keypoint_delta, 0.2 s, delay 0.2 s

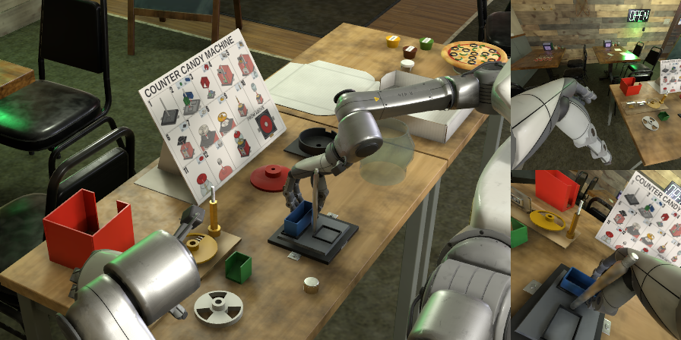R 105 1042 1471, -4 100 -8, -85 0 53, 29, tips 15 27 134, 25 72 135, 7 73 135, -11 73 131. L -154 699 799, 22 84 50, 91 0 -40, 104, tips 9 10 133, 25 -112 135, 6 -113 135, -11 -113 131. Base. Camera 1092, 0 54 84, 100 0 0

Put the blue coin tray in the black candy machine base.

R499503498497501505504500501t500499500m500500500 L500500499500500501500500501t500500500m500500500 B500500500
